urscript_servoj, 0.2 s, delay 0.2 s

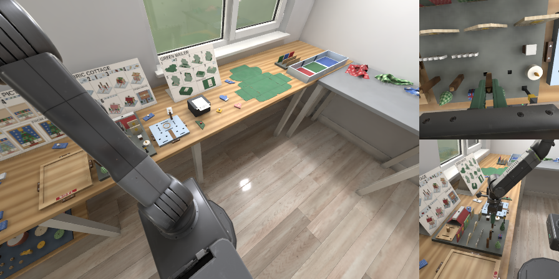R joints -21 40 98 0 43 21, 498 99 93, 0 0 -100, 0 -100 0, 11. Torso joints 433. Base. Camera -107 -39 706, 51 -33 -80, -54 -84 0
servoj([-0.3666, 0.6935, 1.7037, -0.0012, 0.7443, 0.3671])
rq_move(230)
set_torso([0.433])
set_base([0.000, 0.000, 0.0000])

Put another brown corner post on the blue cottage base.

servoj([-0.1730, 0.7009, 1.5999, -0.0020, 0.8418, 0.1744])
rq_move(252)
set_base([0.000, 0.000, -0.0001])
